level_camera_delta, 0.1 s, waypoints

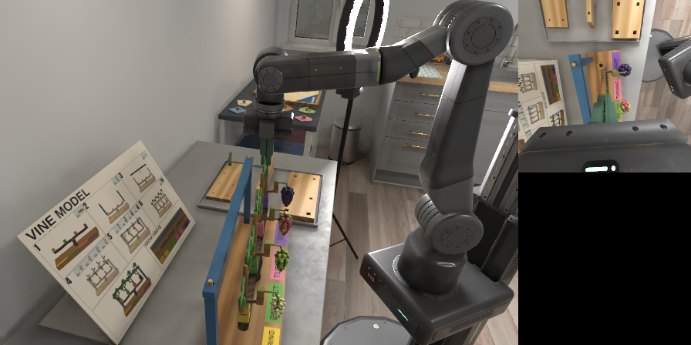R 35 402 743, 0 100 0, 99 0 -12, 2. Base. Camera 692, 2 51 86, 100 -4 0

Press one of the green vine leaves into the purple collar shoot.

R500503499501500501498 B500500500
